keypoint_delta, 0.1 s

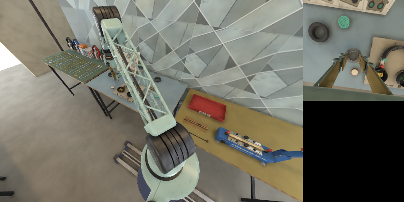R -420 716 996, -1 100 2, 86 2 -51, 46. Base. Camera 792, 0 75 66, 100 0 0

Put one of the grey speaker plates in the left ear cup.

R525490450506501494498499498 B500500500
